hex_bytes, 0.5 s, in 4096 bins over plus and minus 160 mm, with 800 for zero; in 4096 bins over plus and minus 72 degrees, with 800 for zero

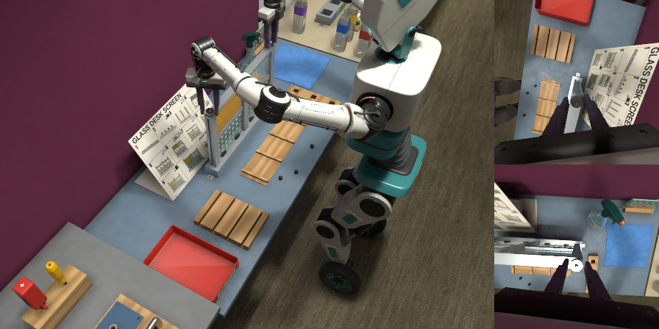R 88 1049 1519, 0 100 -1, 57 0 82, 39. L -138 1050 1118, 0 100 0, -99 0 13, 39. Base. Camera 2108, -1 77 64, 100 1 0

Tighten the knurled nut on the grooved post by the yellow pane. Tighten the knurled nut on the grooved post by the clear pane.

7FF802807802800804FFB8008008008018017F8FFF800800800
